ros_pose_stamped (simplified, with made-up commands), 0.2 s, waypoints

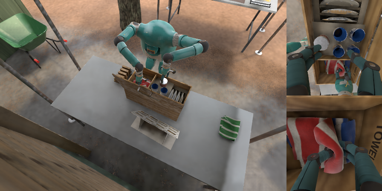R 547 40 181, 12 0 -99, 99 -5 12, 1, tips 0 -1 144, 12 16 147, -12 18 145. L 483 255 332, 6 0 -100, 100 -6 6, 66, tips 0 43 146, 12 -41 146, -12 -41 147. Base. Camera 1230 444 1382, -43 -23 -87, -42 91 -3
right_pose: {position: {x: 0.5469, y: 0.0398, z: 0.1806}, orientation: {x: 0.722, y: 0.689, z: 0.045, w: 0.041}}
right_gripper: {position: 0.0006}
right_thumb: {thumb_x: 0.0000, thumb_y: -0.0009, thumb_z: 0.1444}
right_index: {index_x: 0.0115, index_y: 0.0156, index_z: 0.1469}
right_middle: {middle_x: -0.0115, middle_y: 0.0180, middle_z: 0.1453}
left_pose: {position: {x: 0.4832, y: 0.2549, z: 0.3316}, orientation: {x: 0.728, y: 0.685, z: 0.022, w: 0.020}}
left_gripper: {position: 0.0664}
left_thumb: {thumb_x: 0.0000, thumb_y: 0.0426, thumb_z: 0.1456}
left_index: {index_x: 0.0115, index_y: -0.0408, index_z: 0.1465}
left_middle: {middle_x: -0.0115, middle_y: -0.0410, middle_z: 0.1468}
base: {forward: 0.0000, left: 0.0000, turn_left: 0.000}

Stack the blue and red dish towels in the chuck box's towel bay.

right_pose: {position: {x: 0.5505, y: 0.0398, z: 0.1816}, orientation: {x: 0.721, y: 0.689, z: 0.053, w: 0.049}}
right_gripper: {position: 0.0000}
right_thumb: {thumb_x: 0.0000, thumb_y: -0.0099, thumb_z: 0.1439}
right_index: {index_x: 0.0115, index_y: 0.0151, index_z: 0.1449}
right_middle: {middle_x: -0.0115, middle_y: 0.0185, middle_z: 0.1453}
left_gripper: {position: 0.0668}
left_thumb: {thumb_x: 0.0000, thumb_y: 0.0427, thumb_z: 0.1458}
left_index: {index_x: 0.0115, index_y: -0.0414, index_z: 0.1470}
left_middle: {middle_x: -0.0115, middle_y: -0.0412, middle_z: 0.1468}
base: {forward: 0.0001, left: 0.0000, turn_left: 0.000}
